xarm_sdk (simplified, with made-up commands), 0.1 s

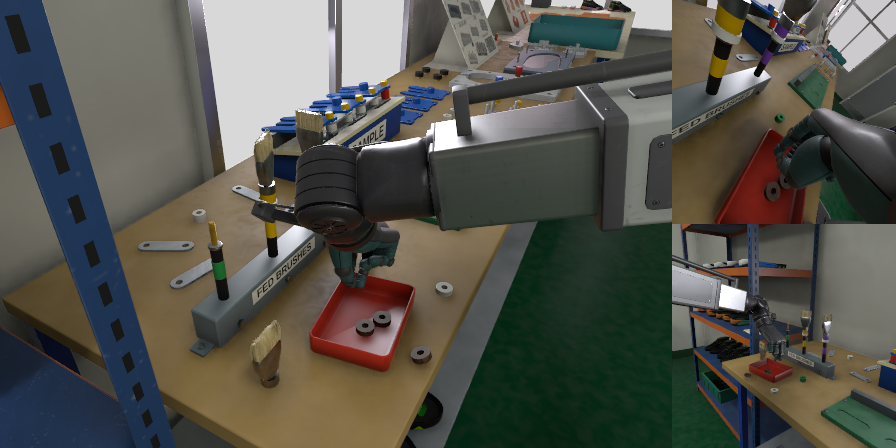R 617 71 62, 1 1 -100, 11 -99 0, 0, tips 16 49 117, 24 57 121, 5 50 118, -8 29 67, -17 31 59. Camera 382 533 480, 42 -74 -53, -87 -49 0
arm.set_servo_cartesian([617.4, 71.2, 61.8, -179.8, -0.5, 6.5])
arm.set_gripper_position(0)
arm.move_thumb(16.4, 48.7, 116.6)
arm.move_index(23.5, 56.5, 121.4)
arm.move_middle(4.6, 50.5, 117.9)
arm.move_ring(-7.6, 28.8, 67.1)
arm.move_little(-17.1, 30.6, 59.2)

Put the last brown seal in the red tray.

arm.set_servo_cartesian([615.7, 70.0, 35.9, -179.8, 0.0, -1.0])
arm.set_gripper_position(11)
arm.move_thumb(15.4, 42.7, 121.6)
arm.move_index(23.7, 60.2, 122.0)
arm.move_middle(6.6, 55.5, 122.9)
arm.move_ring(-8.5, 31.6, 78.0)
arm.move_little(-18.0, 31.9, 70.4)
